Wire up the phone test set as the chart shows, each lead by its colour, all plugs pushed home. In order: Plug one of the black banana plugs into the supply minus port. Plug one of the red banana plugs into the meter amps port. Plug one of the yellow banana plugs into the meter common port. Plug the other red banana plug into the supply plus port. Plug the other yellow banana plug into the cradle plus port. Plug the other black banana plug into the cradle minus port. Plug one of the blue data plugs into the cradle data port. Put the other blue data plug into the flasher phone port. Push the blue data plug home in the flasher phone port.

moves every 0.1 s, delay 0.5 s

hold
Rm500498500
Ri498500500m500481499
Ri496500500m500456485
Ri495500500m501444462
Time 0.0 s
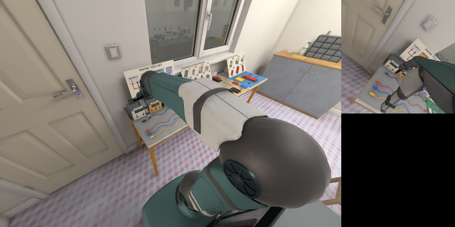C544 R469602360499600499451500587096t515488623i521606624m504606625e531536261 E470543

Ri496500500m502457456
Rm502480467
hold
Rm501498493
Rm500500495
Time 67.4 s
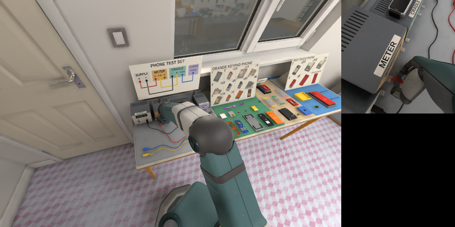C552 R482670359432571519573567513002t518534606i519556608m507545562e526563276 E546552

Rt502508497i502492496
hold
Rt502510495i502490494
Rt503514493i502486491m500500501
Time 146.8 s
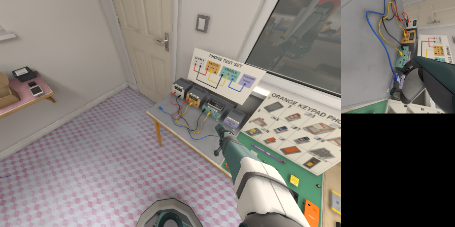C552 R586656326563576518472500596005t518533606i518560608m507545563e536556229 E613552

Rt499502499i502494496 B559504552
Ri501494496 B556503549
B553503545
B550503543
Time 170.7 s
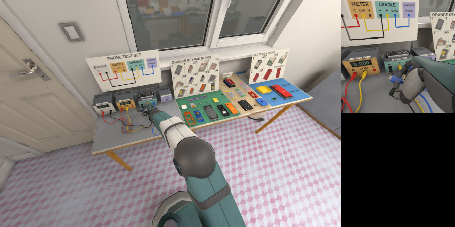C552 R458657372436574520529500596005t518532606i518560608m506545563e517572266 E564552

R500500500 B495500459
R500500500 B496500469
B498500479
R500499499 B499500490
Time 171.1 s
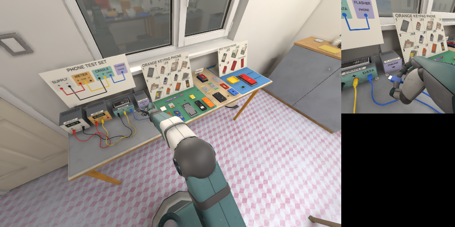C552 R458657372436574520529500596005t518532606i518560608m506545563e516572266 E564552

R500499499 B497500496
B492500496
R499500500 B485500493
B478500489
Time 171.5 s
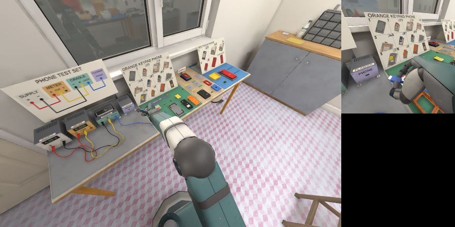C552 R457657372436574519529500596005t518532606i518560608m506545563e516572266 E564552

B471501485
B465501482
B459501480
R500500500t499501499i501495497 B454501477
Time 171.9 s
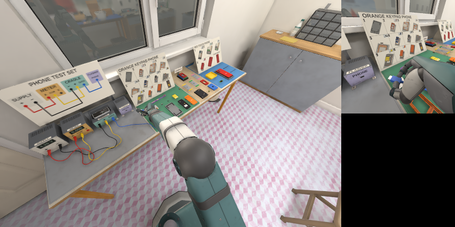C552 R457657372436574519529500596005t518532606i518560608m506545563e516572266 E564552

R501500500 B449501473
B444502470
B439502467
B436502467
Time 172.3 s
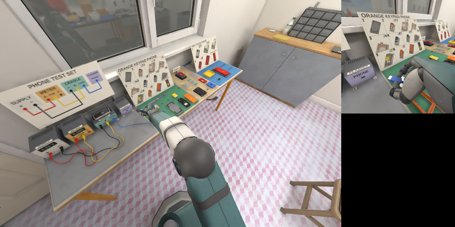C552 R457657372436574519529500596005t518532606i518560608m506545563e516572266 E564552

B433502465
B430502463
B429503462
B428503461
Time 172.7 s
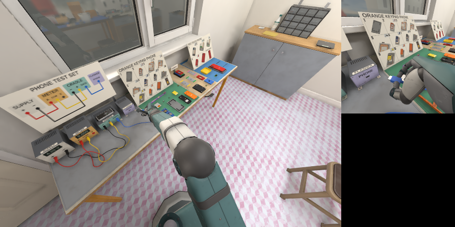C552 R457657372436574519529500596005t518531606i518560608m506545563e516572266 E564552

B428503462
R500500500 B428503463
B429503463
B431503464
